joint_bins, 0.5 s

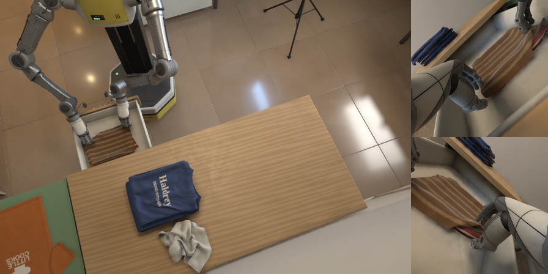R joints 33 48 -75 87 -4 -26 74, 637 -224 713, 17 5 -99, 91 39 17, 47, tips 13 20 134, 25 82 135, 7 82 135, -11 83 132. L joints 58 21 -110 94 9 -78 125, 547 -3 710, 11 3 -99, -99 -8 -11, 34, tips 14 -26 134, 25 -75 135, 6 -75 135, -11 -76 131. Torso joints 773. Base. Camera 1300 432 2459, -33 3 -94, 8 100 0

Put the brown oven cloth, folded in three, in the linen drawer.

139 140 114 147 141 116 131 117 128 128 128 128 128 128 128 128 128 128 128 128 131 133 133 140 132 124 125 87 128 128 128 128 127 128 128 127 128 128 127 128 128 128 128 128
